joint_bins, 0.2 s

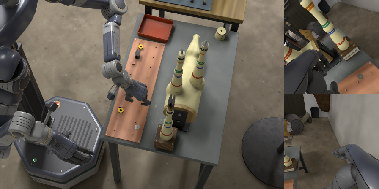R joints 99 42 -48 132 67 -100 41, 351 -337 442, 25 43 -87, 87 -50 0, 96, tips 15 -12 123, 21 106 124, 4 106 125, -13 107 122, -28 104 102. L joints 22 50 -98 90 14 -73 77, 474 4 171, -1 0 -100, -100 6 1, 22, tips 16 -21 106, 17 -72 108, 6 -44 74, -9 -40 66, -21 -39 59. Torso joints 678. Base. Camera 685 -826 1847, -11 46 -88, 97 25 1

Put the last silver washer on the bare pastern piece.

128 128 128 128 128 128 128 255 128 128 128 128 128 128 128 128 128 128 128 128 128 128 128 114 117 124 96 115 151 138 57 128 128 128 128 128 128 128 128 128 128 128 128 128 128 128 128 128 128 128
